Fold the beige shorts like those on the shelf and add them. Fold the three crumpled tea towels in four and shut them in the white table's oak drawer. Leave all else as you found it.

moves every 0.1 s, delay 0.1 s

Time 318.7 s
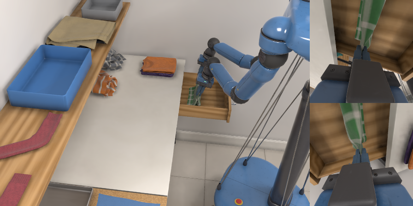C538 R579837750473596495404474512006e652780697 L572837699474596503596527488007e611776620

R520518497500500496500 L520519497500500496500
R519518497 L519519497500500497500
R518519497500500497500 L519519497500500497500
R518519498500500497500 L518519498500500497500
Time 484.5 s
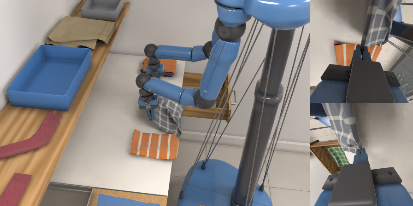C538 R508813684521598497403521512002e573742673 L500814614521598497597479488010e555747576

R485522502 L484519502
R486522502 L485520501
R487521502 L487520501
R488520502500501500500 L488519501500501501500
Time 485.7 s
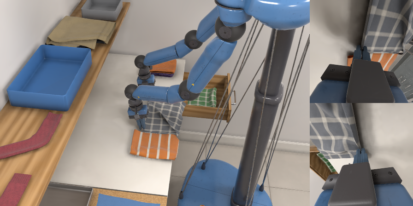C538 R498829685522597497403522513002e553731676 L489829616522598497597478487008e542742582

hold
hold
hold
R500499500501500500516 L501499499500500500515
hold
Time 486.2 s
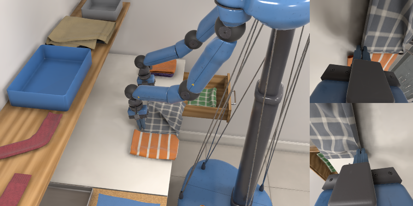C538 R498829685522597497403523513002e553731676 L489829616522598497597478487008e542742582

R500500500500500500500
hold
hold
hold
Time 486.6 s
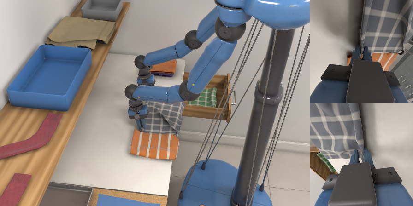C538 R498829685522597497403522513018e553731676 L489829616522598497597478487021e542743582

hold
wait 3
L499500501
hold
hold
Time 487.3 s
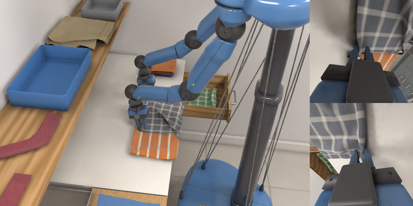C538 R498829685522597497403522513018e553731676 L489829616522598497597478487023e542742582

R500499500
R498494501 L498494500
R497487501 L496488500500500500497
R496481501 L496482500
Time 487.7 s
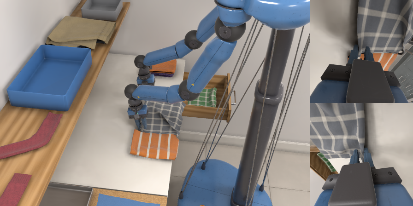C538 R497828686522597497403522513018e554732676 L488828616522598497597478487023e542742582

R497480500500500501500 L497480500
R499486499500500504500 L499485501500500504496
R503493497501500508497 L503492502501500508496
R511496494502500511500 L512497504501500511500
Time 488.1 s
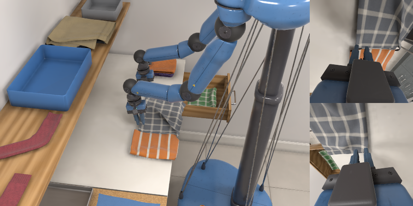C538 R496821686520598497403520513018e559735675 L487821616519598498597481487019e544743581

R518497490502500512500 L519498506501500512500
R523498488501500512500 L525498505502500512500
R526498487501500511497 L528498506502501511500
R523499489501500508500 L524499505501501508500
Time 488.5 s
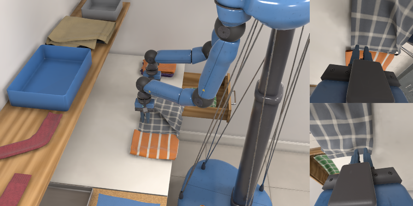C538 R504820681500600500401500513013e585746670 L496820618500600500599500487016e563748572

R517500492501500506500 L518500504501500505497
R508500495 L509501502501500503500
L502501501500500501500
hold
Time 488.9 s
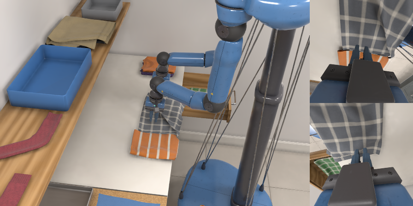C538 R511819678493600502401493513013e594748669 L503820620492600501599508486016e568749569

L500500500
hold
R501500500
hold
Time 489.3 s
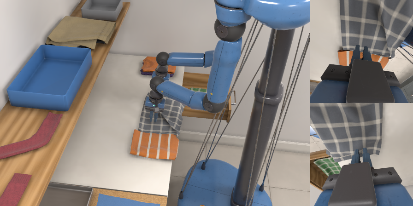C538 R510820678493600501401493513013e593748669 L503820620493600501599507486013e568749569

hold
hold
R497501499 L499501500500500499500
R495503498499500499500 L498503500
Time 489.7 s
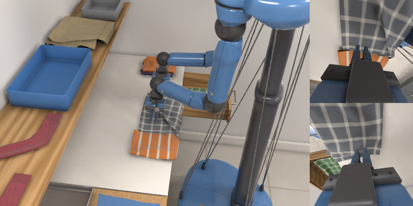C538 R511820678493600501401493513013e594748669 L503820620493600501599507486013e568749569

R492506497499500498500 L497506499500500498500
R491508496500500497500 L497508499500500497500
R491510496500500497500 L497510499500500497500
R492511496500500497500 L498511499499500497500
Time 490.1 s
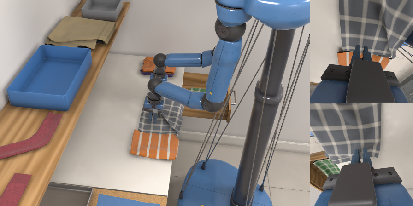C538 R507823677497600501401496513013e586747670 L501823620497600501599504486013e565749571

R495512497500500498500 L498512499499500498500
R499512499499500498500 L499512499500500498500
R501512500 L501512500
R500512500 L501512500
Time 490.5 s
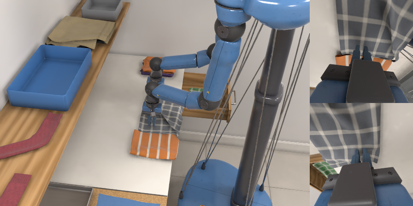C538 R505828676500600500401500513013e582746670 L501828619500600500599500486013e563748572

R500510500 L500510500
R500507500 L500507500
L500504500
R500501500
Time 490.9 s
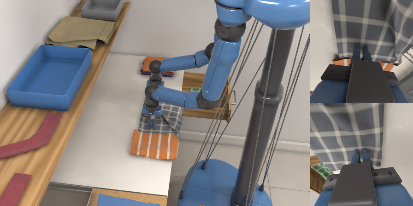C538 R505832676500600500401500513013e580745670 L501832619500600500599500486013e561748573

hold
hold
R499501501 L499501500
R498501502 L497501500
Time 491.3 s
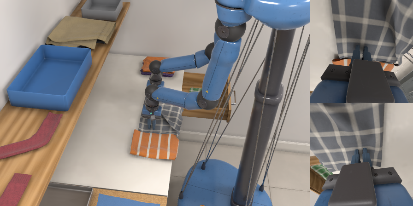C538 R505832676500600500401500513013e580745670 L501832619500600500599500486013e561748574

R496501503 L494501501
R494501504 L492501501
R493501504 L490501501
R493501505 L490501501
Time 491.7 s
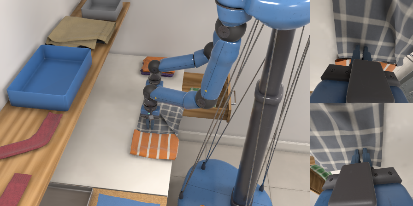C538 R503832677500600500401500513013e578744670 L498832620500600500599500486013e560748575

R493501505 L490501501
R493500505 L490501501
R493501506 L490501501
R493501506 L490501501
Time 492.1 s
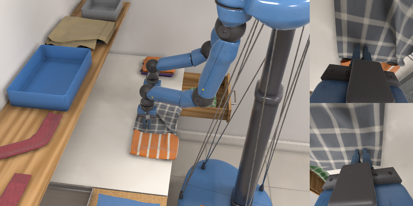C538 R501832679500600500401500513013e575743671 L494832620500600500599500486013e556747577

R494501505 L490501501
R494501504 L491501501
R495501504 L493501500
R497501503 L495501500
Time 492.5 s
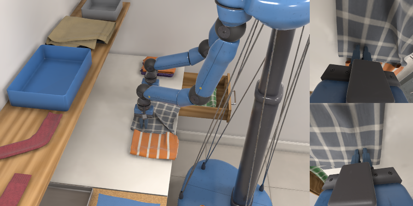C538 R498832681500600499401500513013e571742672 L490832621500600500599500486013e552746579

R498501502
hold
hold
hold
R502501500 L502501499
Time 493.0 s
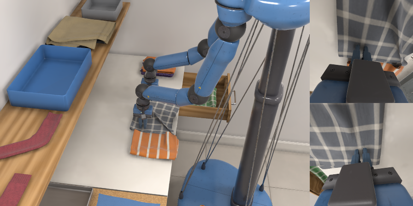C538 R497832681500600500401500513013e570741672 L489832621500600500599500486013e552746579

R504501500 L505501499
R507501499 L509501498
R509501499 L512501497
R510501499 L514501497
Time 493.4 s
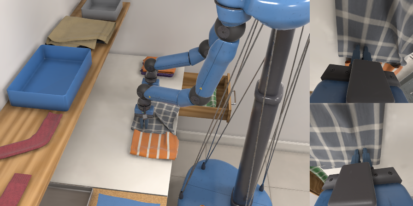C538 R499832681500600500401500513013e573743672 L492832621500600500599500486013e554747578

R511500499 L515501498
R511500498 L515501498
R511501498 L514501498
R510501498 L514501498
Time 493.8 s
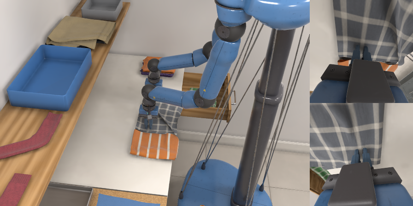C538 R503832680500600500401500513013e577744671 L497832620500600500599500486013e558747575

R509500498 L513501498
R507500499 L510501498
R504501499 L507501499
R502501500 L505501500
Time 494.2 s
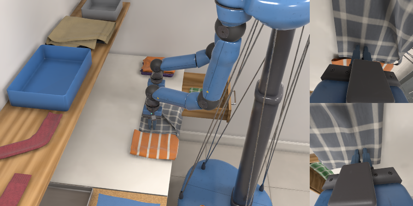C538 R507832680500600500401500513013e581745671 L502832619500600500599500486013e562748573

hold
hold
hold
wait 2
R500496500500500500503 L501497499500500500503
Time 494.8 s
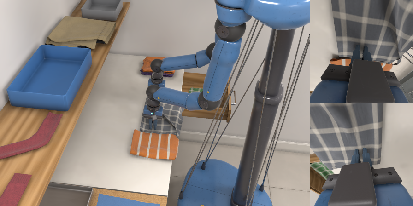C538 R507832680500600500401500513013e582746671 L502832619500600500599500486013e563748573

R500492500500500500507 L500492499500500500507
R499488502 L499488499
R498487504500500500519 L498487499500500500513
R496490506 L495490499
